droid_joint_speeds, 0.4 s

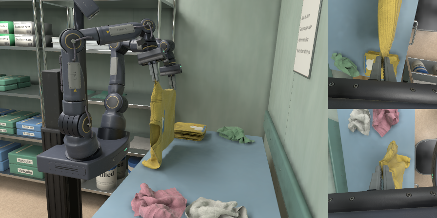R joints -87 19 -49 79 -24 96 125, 373 -73 1257, 29 -25 -92, -95 -3 -29, 4. L joints 3 -6 15 98 -20 80 -78, 376 249 1171, 20 0 -98, -98 1 -20, 5. Torso joints 514. Base. Camera 708 -1173 1409, -25 94 -24, 96 27 3

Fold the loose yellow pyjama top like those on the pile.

[0.29, 0.17, 0.02, 0.06, 0.12, -0.30, -0.14, 0.99, 0.04, 0.29, -0.04, -0.01, -0.09, -0.25, 0.03, 0.94, 0.000, 0.000, 0.000, 0.000]
